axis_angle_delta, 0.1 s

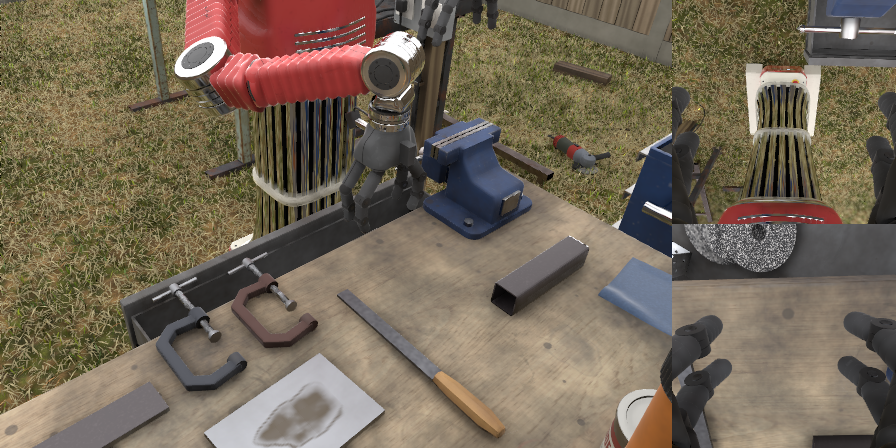R 626 -310 72, 1 0 -100, 0 100 0, 84, tips 18 -50 147, 18 50 147, -18 50 147, -18 -50 147. L 472 3 253, 0 0 -100, 0 -100 0, 126, tips 18 74 147, 18 -74 147, -18 -74 147, -18 74 147. Camera 1176 -865 628, -61 51 -61, 63 78 3

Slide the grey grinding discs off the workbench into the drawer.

right position: -2.2 0.0 4.5; rotation: 0.58 0.81 0.08 0.2; gripper: 10.0; thumb: 0.0 -0.7 0.0; index: 0.0 0.8 0.0; middle: 0.0 0.8 0.0; ring: 0.0 -0.8 0.0
left position: 0.0 0.0 0.0; rotation: 0.27 -0.96 0.13 0.1
